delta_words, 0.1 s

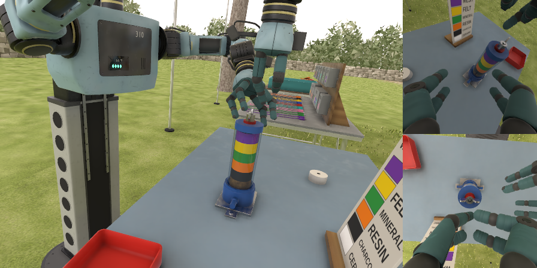R 132 73 480, 0 100 0, 28 0 96, 0, tips 1 1 132, 19 13 106, -19 13 106, -19 -13 106. L 148 139 599, 11 65 -75, -90 -25 -35, 76, tips 19 46 131, 19 -46 131, -19 -46 131, -19 46 131. Base. Camera 320, 3 32 95, 100 -9 0

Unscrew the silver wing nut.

R right 0t499500500i500500500m500501501r500499501 L left 2 down 6 near 13 tipnear 9 cw 5 tipright 4 close 1t500500500i500500500m500500500r500500500 B500500500
